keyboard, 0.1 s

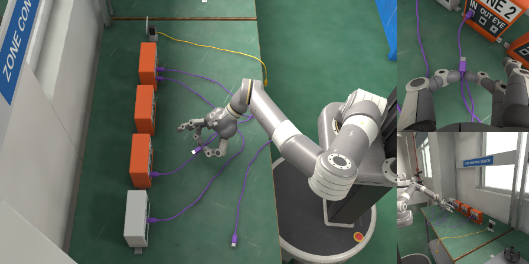R 18 1272 676, -56 77 -30, -58 -10 81, 8, tips 0 -18 159, 30 94 176, 0 13 160, -30 94 177. Camera 2192, 0 87 50, 100 -1 0

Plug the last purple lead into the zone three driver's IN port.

> a8 w13 e4 x8
